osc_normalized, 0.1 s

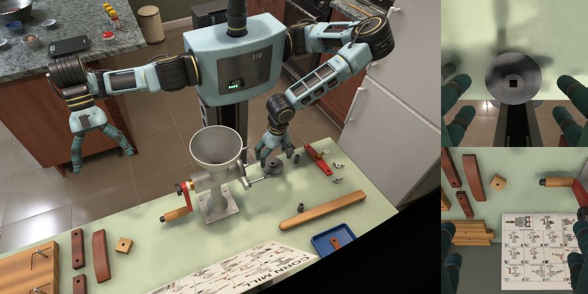R 300 -490 292, 50 0 -87, 0 100 0, 112, tips 19 -66 131, 19 66 131, -19 66 131, -19 -66 131. L 326 13 71, 0 0 -100, -1 -100 0, 84, tips 18 50 131, 19 -50 131, -19 -50 131, -19 50 131. Base. Camera 835 -348 832, -62 21 -76, 37 93 -5

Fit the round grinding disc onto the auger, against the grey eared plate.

[0.000, 0.000, 0.000, 0.000, 0.000, 0.000, -1.00, 0.000, 0.000, 0.000, 0.000, 0.000, 0.000, 0.000, 0.000, 0.000, 0.000, 0.000, 0.000, 0.002, 0.007, -0.055, -0.001, -0.001, -0.014, -0.50, 0.000, 0.000, 0.000, 0.000, 0.000, 0.000, 0.000, 0.000, 0.000, 0.000, 0.000, 0.000, 0.000, 0.000, 0.000]
